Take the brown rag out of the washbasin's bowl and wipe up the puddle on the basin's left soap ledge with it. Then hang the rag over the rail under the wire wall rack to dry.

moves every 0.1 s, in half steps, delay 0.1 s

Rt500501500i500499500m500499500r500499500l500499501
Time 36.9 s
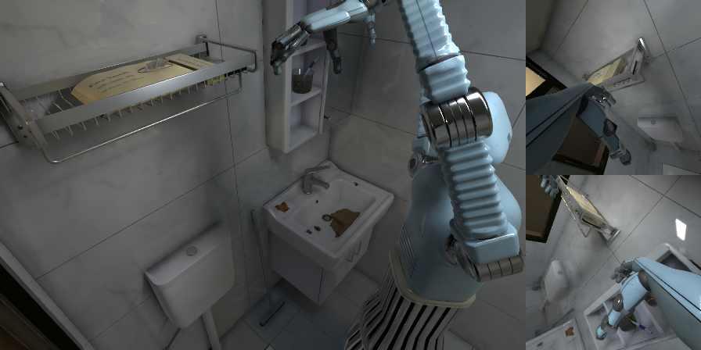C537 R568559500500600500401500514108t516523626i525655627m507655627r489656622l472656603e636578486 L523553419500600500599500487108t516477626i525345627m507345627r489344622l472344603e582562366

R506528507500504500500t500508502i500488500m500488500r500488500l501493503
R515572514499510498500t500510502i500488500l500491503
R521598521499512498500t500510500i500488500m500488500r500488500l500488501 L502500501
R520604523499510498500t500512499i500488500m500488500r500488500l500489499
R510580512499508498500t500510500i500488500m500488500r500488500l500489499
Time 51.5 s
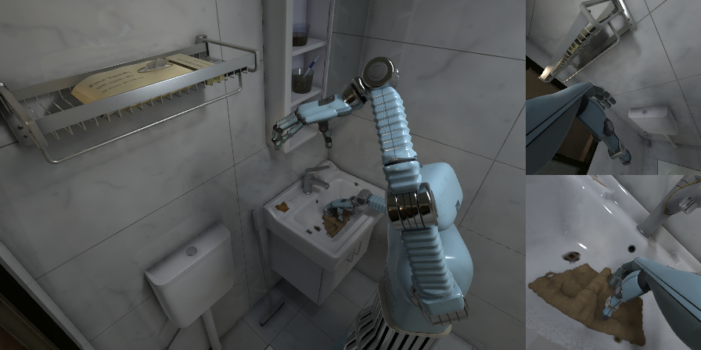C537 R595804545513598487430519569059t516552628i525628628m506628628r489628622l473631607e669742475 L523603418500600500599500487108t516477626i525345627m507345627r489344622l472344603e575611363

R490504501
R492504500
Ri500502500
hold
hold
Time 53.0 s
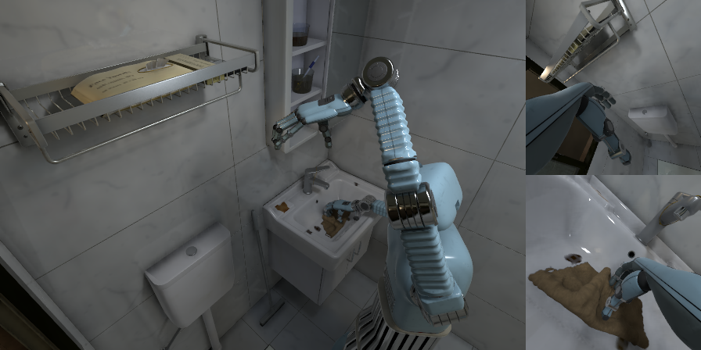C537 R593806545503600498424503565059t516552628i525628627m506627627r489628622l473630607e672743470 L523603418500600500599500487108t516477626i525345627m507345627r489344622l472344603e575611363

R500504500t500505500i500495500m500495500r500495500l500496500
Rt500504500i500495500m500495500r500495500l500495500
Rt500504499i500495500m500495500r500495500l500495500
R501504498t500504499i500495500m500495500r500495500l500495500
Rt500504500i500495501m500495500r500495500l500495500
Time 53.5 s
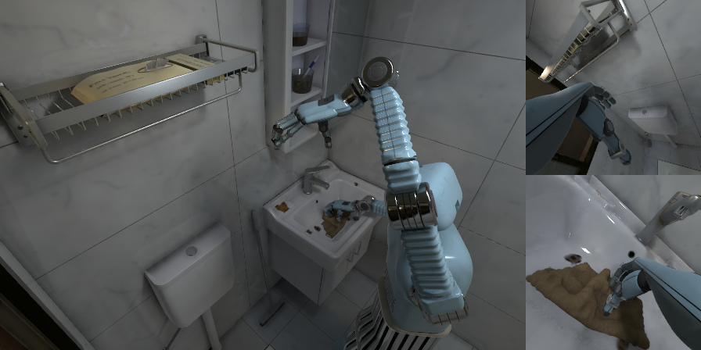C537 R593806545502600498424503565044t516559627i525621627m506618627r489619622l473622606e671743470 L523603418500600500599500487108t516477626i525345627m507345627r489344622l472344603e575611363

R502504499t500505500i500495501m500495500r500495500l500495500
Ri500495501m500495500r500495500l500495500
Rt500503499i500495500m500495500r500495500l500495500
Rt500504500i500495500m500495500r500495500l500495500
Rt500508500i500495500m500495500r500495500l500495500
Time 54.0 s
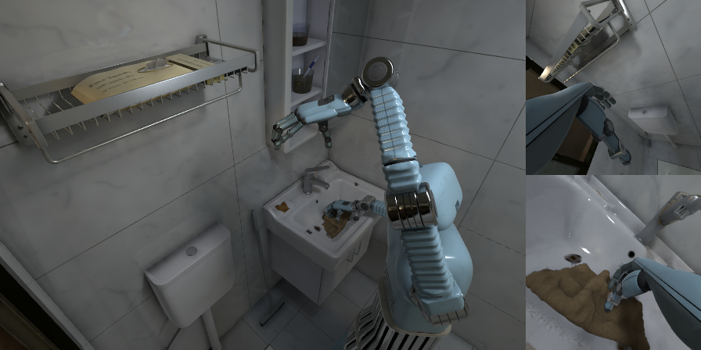C537 R593806545502600499424503565030t516566627i525614627m506611627r489611622l472614606e671743470 L523603418500600500599500487108t516477626i525345627m507345627r489344622l472344603e575611363

Rt500504501i500495501m500495500r500495500l500495500
Rt500505499i500495501m500495500r500495500l500495500
R499506498i500495501m500495500r500495500l500495500
Ri500495500m500495500r500495500l500495500
R501504498i500495500m500495500r500495500l500495500
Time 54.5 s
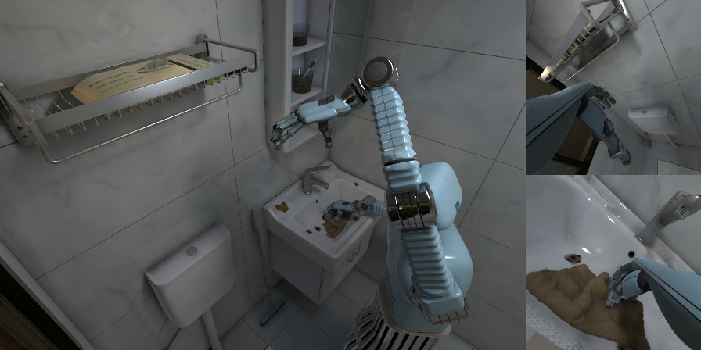C537 R593806545502600499424502565014t516574627i525607627m506603627r489603622l472606606e671743470 L523603418500600500599500487108t516477626i525345627m507345627r489344622l472344603e575611363

Ri500495500m500495500r500495500l500495500
R502504499t500503500i499495501m500495500r500495500l500495500
Rt500505500i499495501m500495500r500495500l500495500
Ri500495501m500495500r500495500l500495500
Rt500500499i500495500m500495499r500495500l500495500
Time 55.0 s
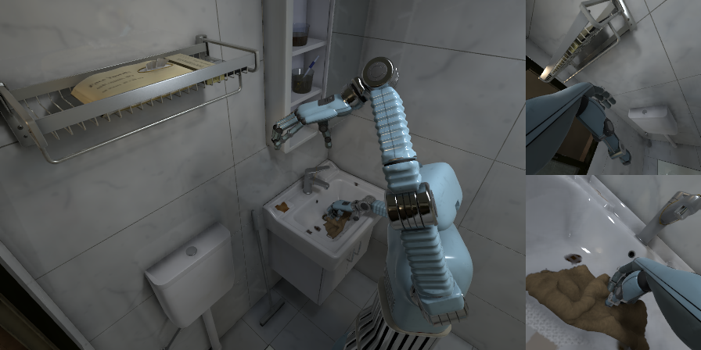C537 R593806545502600498424503565005t516576627i525600627m506596628r489595622l472597606e671743470 L523603418500600500599500487108t516477626i525345627m507345627r489344622l472344603e575611363

R502506499t500502499i500498500m500494499r500496500
Rt500508498i499498499m500499499r500499500
Rt501515496i499495499m500498499
Rt501520493i498491498m499496498
Rt502520492i498490497m499494498
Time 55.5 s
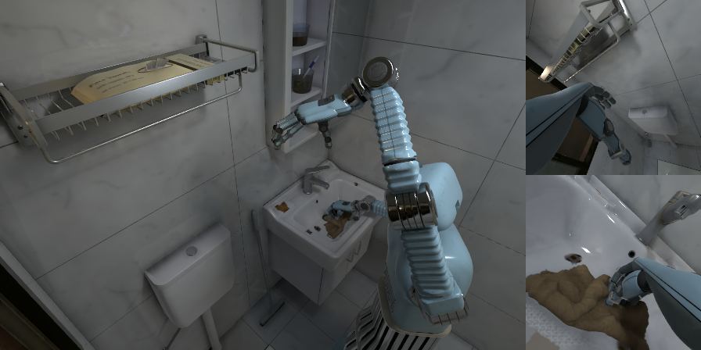C537 R593806545502600498424503565001t516578627i525598627m507595627r489591622l472593606e671743470 L523603418500600500599500487108t516477626i525345627m507345627r489344622l472344603e575611363

Ri498489497m499493498r500499500
Rt502519492m500492498
hold
hold
R500484492
R498466486
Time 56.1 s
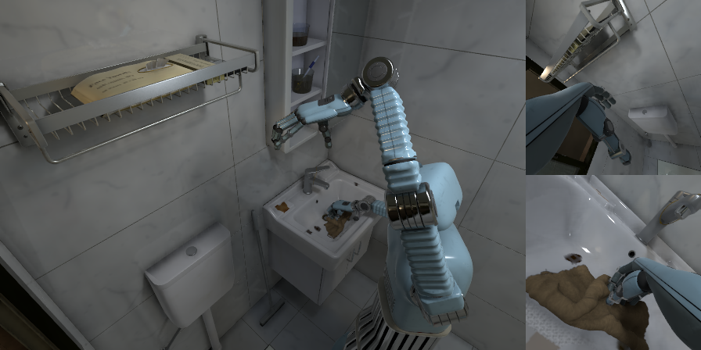C537 R593806545502600498424503565000t516579626i525597627m507595627r489590622l472593606e671743470 L523603418500600500599500487108t516477626i525345627m507345627r489344622l472344603e575611363

R495456485
R493452485
R492450481501502502500
R489446478503502503500
R486442473506502505500
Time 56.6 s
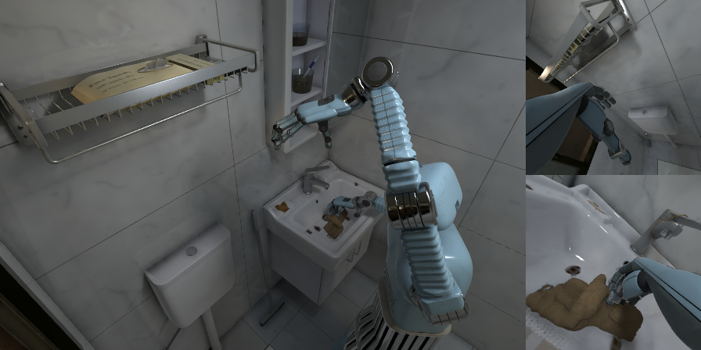C537 R592796542503600499424503565000t516579626i525597627m507595627r489590622l472593606e675741468 L523603419500600500599500487108t516477626i525345627m507345627r489344622l472344603e575611363

R483438472506504507500
R482436468504506507500
R481434466504504507500
R481434466506504507500
R482440468506504507500
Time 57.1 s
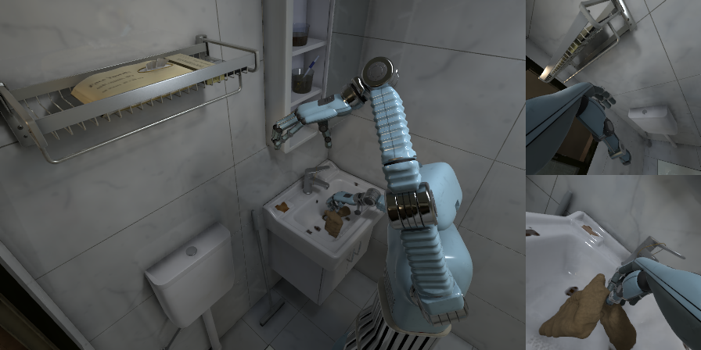C537 R587779534497600503427495569000t516579626i525597627m507595627r489590622l472593606e676743462 L523603419500600500599500487108t516477626i525345627m507345627r489344622l472344603e575611363

R488462481504502505500
hold
R500500500500500500500
hold
hold
